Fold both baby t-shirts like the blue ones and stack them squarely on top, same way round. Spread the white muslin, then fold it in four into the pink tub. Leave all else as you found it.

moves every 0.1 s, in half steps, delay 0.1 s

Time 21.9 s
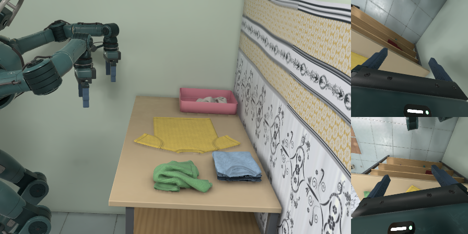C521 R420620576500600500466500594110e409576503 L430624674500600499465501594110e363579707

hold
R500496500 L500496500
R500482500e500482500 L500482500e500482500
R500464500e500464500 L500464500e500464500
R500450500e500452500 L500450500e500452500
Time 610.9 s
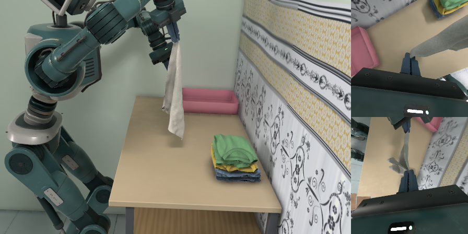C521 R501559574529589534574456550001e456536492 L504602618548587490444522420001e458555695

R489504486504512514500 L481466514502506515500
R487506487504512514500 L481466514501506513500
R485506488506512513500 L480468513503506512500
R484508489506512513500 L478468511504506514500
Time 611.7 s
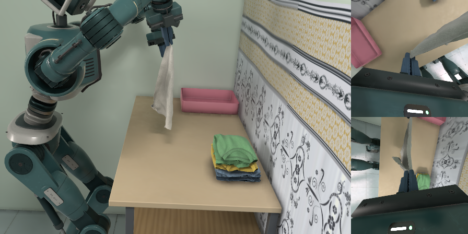C521 R495562569518591537589469533001e454538488 L495589623529595489433512426001e454550698

R484512489503512512500 L482490504504506510500
R484512489501510513500 L480494503504506510500
R484516489499510514500 L480496503504506510500
R484520489500512516500 L480494503502506508500e496492500
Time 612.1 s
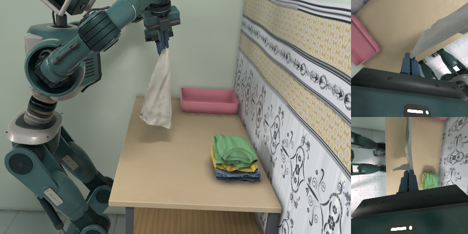C521 R492564567512592537594477525001e452540485 L491587623521597490430508430001e454550698

R484522489499512514500 L480494503502506508500e494492501
R482524490501512513500e491504489 L480496503502506508500
R482528490501512513500 L483498503502506508500
R482530490499512514500 L482498502502506508500
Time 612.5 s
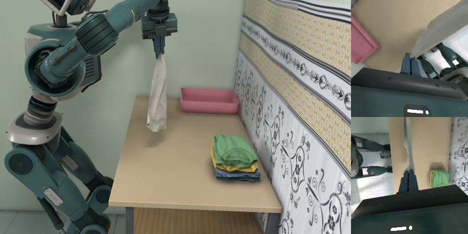C521 R488569565506593537598487517001e451541483 L487586624515598491426505433001e453548697

R482534490499510514500 L482498502502506508500
R482534490499512514500 L480498503502506508500
R481536488499512514500 L480498503502506508500
R479538489499512514500 L480498503502506508500
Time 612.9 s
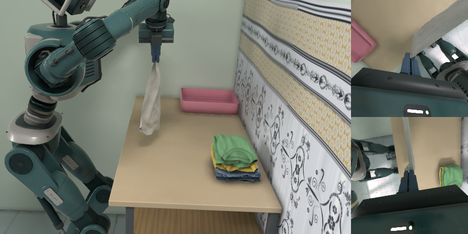C521 R484576563500593537600497509001e450544480 L483586624509599492423502436001e454548697

R479540489499512514500 L483498503502504508500
R482540490499510514500 L483500503502504508500
R489526490499506510500 L490500504
R496510493
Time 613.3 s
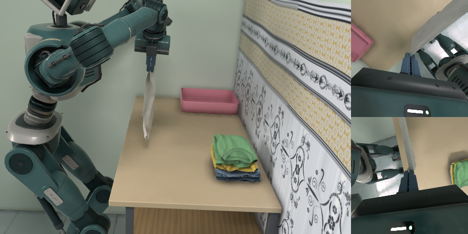C521 R480584562493592538600507501001e449548477 L479585624504600493421499439001e454548697

hold
hold
hold
hold
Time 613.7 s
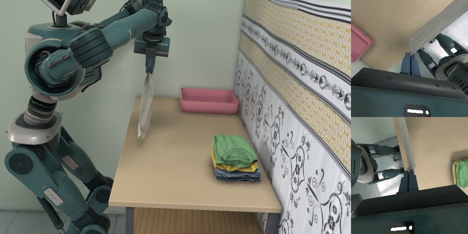C521 R480584562492592538600508501001e449549477 L479585624504600493420499439001e454548697

hold
hold
hold
hold
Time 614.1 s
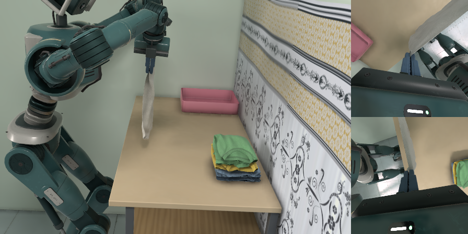C521 R480584562492592538600508501001e449549477 L479585624504600493420499439001e454548697

hold
hold
hold
hold
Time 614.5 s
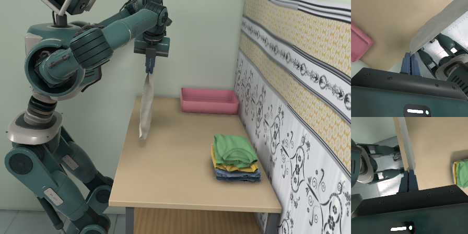C521 R480584562492592538600508501001e449549477 L479585624504600493420499439001e454548697

hold
hold
hold
hold
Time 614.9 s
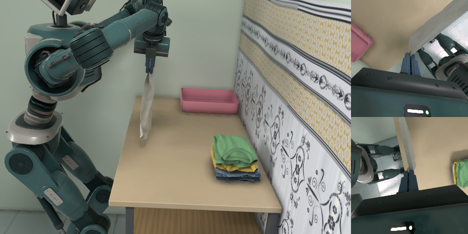C521 R480584562492592538600508501001e449549477 L479585624504600493420499439001e454548697

hold
hold
hold
hold
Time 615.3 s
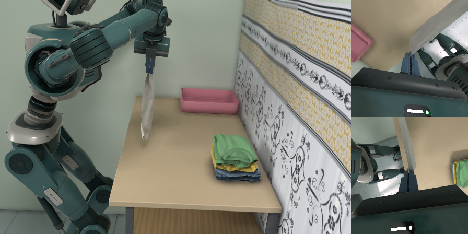C521 R480584562492592538600508501001e449549477 L479585624504600493420499439001e454548697

hold
hold
hold
hold
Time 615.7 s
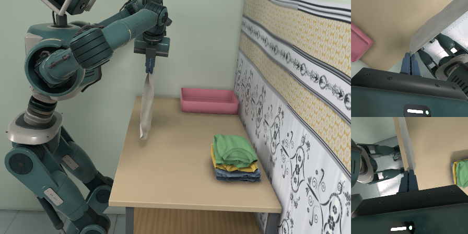C521 R480584562492592538600508501001e449549477 L479585624504600493420499439001e454548697

hold
hold
hold
hold
